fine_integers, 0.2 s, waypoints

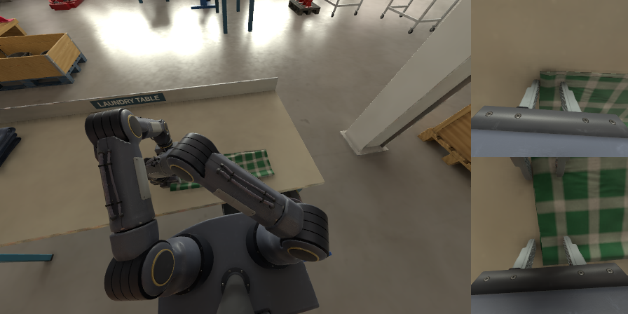R 414 229 835, 18 -5 -98, -6 -100 4, 48. L 531 221 835, -22 -3 -97, -7 -100 5, 36. Base. Head -12 57. Camera 40 -13 1569, 53 -11 -84, -20 -98 0
41439,22881,83467,30856,-916,2880,4845,53061,22050,83503,30802,-1106,-3457,3576,0,0,0,-2022,10018

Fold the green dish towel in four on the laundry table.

41490,22546,83172,30720,-898,2888,3780,52993,21889,83250,30712,-1116,-3496,3277,4,-1,0,-2025,10017
